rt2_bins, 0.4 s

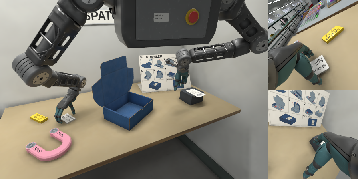R 234 -245 155, -6 14 -99, 69 -71 -14, 96, tips 15 -12 123, 24 106 124, 6 106 125, -10 41 66. L 289 441 23, 0 1 -100, 62 -78 -1, 85, tips 15 3 125, 21 -97 126, 4 -97 125, -13 -97 121. Base. Camera -581 265 577, 87 -24 -43, -27 -96 0

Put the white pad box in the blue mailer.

0 128 128 128 128 128 128 0 128 128 128 128 128 128 128 128 128 128 128 128 128 128 126 128 128 128 31 128 128 128 128 128 128 128 128 128 128 128 128 128 128 128
